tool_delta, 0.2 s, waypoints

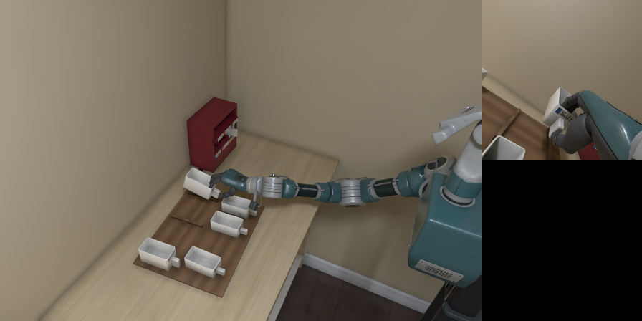R -68 925 957, -61 76 24, -70 -65 29, 28, tips 15 22 124, 23 65 125, 6 65 125, -10 42 56, -22 42 51. Base. Camera 1050, 2 63 78, 100 -2 0

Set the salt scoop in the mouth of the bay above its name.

R501500499500500500485t502524493i499493498m500489496r500501500l500500500 B499465499
